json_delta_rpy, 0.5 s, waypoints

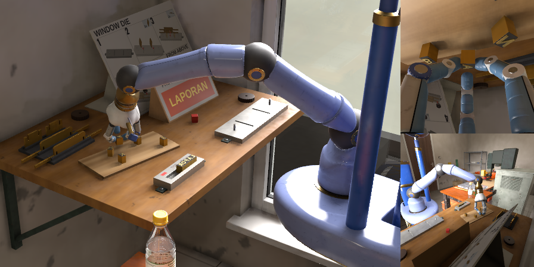R 613 315 43, 45 -23 -87, 78 57 25, 17, tips 0 -17 146, 15 11 146, -12 7 144. Base. Camera -629 1480 911, 56 -69 -45, -77 -64 2

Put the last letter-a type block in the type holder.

{"arm": {"position": {"x": -38.3, "y": 2.0, "z": 38.3}, "rotation": {"roll": 0.1, "pitch": 0.0, "yaw": -10.5}, "grip": 0.01, "thumb": {"thumb_x": 0.0, "thumb_y": 3.4, "thumb_z": -1.3}, "index": {"index_x": -3.4, "index_y": -4.2, "index_z": -2.0}, "middle": {"middle_x": -0.3, "middle_y": 0.2, "middle_z": 0.2}}, "base": {"forward": -0.2, "left": -0.2, "turn_left": 0.0}}
